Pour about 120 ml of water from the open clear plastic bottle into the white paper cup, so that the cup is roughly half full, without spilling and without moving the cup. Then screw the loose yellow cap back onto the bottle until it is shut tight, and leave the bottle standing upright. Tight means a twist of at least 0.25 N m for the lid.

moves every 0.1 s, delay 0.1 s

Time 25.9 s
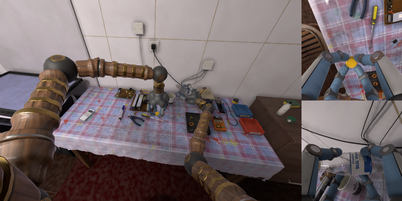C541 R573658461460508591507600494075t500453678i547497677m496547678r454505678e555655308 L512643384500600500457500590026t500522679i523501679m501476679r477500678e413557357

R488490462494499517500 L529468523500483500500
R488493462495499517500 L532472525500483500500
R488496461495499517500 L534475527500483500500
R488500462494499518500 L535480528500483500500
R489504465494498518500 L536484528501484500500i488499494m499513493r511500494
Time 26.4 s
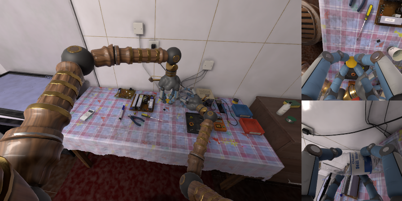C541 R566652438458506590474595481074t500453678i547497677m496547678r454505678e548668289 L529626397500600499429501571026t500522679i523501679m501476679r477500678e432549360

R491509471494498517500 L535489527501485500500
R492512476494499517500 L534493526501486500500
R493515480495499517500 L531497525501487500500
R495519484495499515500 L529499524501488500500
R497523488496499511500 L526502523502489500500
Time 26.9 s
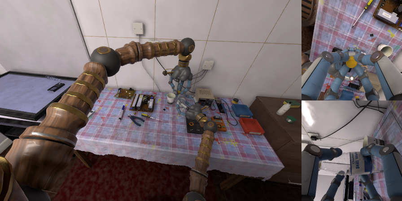C541 R562658423455503589445578470074t500453678i547496677m497546678r454505678e549676271 L548620411500600498412501548026t500522679i523500679m500477678r477500678e458550359

R498526491498499507500 L525504521502490500500
R498525494 L520504518501492500500
R498521498500500501500 L515504514501494500500
R499515500 L509504510501496500500
R499510501 L505504507501498500500
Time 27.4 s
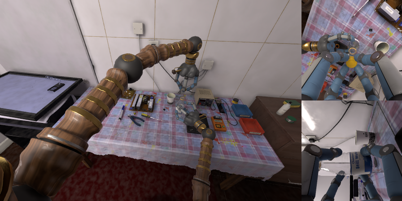C541 R560669419454501589438571467073t500453678i547496677m497546678r454505678e553679263 L559621419500600499406500533026t500522679i523500679m500477678r477500678e479554355

R499506501 L502503505
L501502504
hold
hold
L500508503
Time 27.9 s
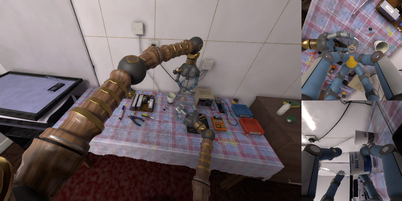C541 R560670419454500589438571468073t500452678i547495677m496545678r454504678e553679263 L560621420500600500405500532026t500522679i523500679m500477678r477500678e483555354

L500516503t500488494i482500491m500518491r516500492
L500525503t500486492i480500489m500520489r519500490
L500531503m500521489
L501530503i480500489
L501524503t500487493
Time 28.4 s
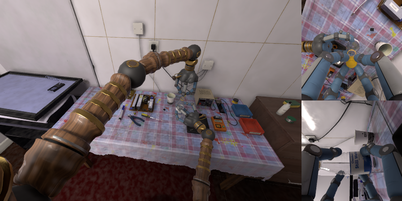C541 R560670420454500589438571468073t500452678i547495677m496545678r454504678e553679263 L560633420500600500405500532025t500522678i523500679m500477678r477500678e482560355

L501516502501500499500
L500511502
hold
hold
hold
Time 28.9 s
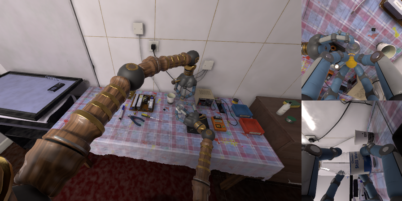C541 R560670419454500589438571468073t500452678i547495677m496545677r454504678e553679263 L560638420500600501405500532025t500522678i523500679m500477678r477500678e480564356

hold
hold
L501502503
L501502504
hold
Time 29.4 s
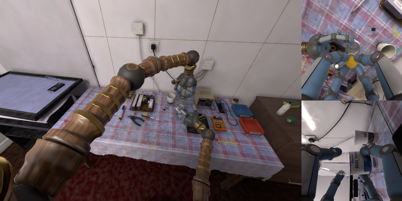C541 R560670419454500589438571468073t500452678i547495677m496545677r454504678e553679263 L560638421500600501405500532025t500522678i523500679m500477678r477500678e481564356

hold
hold
L500502502500497500500
L500504502500491500500
L500505502499488500500
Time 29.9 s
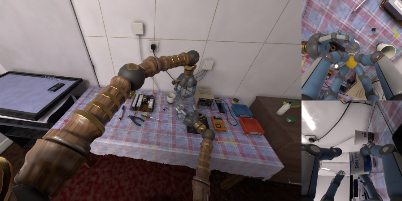C541 R560670419454500589438571468073t500452678i547495677m496545677r454504678e553679263 L560639421500600501403500526025t500522678i523500679m500477679r477500678e481564356

L500506503499488500500
L500505503500487500500
L499504503500487500500
L499504502500487500500
L500504501500487500500i480499489m499521489
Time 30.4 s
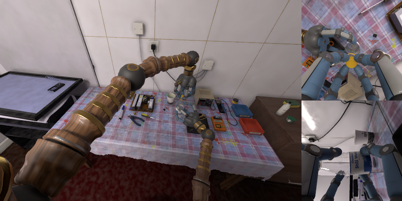C541 R560670420454500589438571468073t500452678i547495677m496545677r454504678e553679263 L560639421500600501400500504025t500521678i522500678m501476679r477499678e481564356

L501503501500487500500
L502503501499487500500
L502503503499488500500
L501503504500488500500
L501503504500487500500
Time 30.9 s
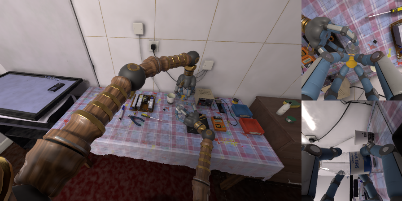C541 R561670420454500589438571468073t500452678i547495677m496545677r454504678e553679263 L560639420500600500402500480025t500522678i522500678m500477679r477500678e482564356

L500503503500487500500
R499505501 L499503502500490500500
hold
hold
hold
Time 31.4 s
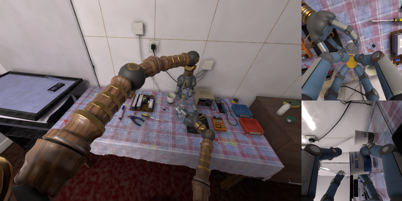C541 R561670420454500589438571468073t500452678i547495677m496544677r454504678e553679263 L560639420500600500407500464025t500522678i522500678m500477679r477500678e481563356

L501502503500508500500
L501500503500515499500
L501500502499518499500
L501500501499517500500
L502502501500510500500
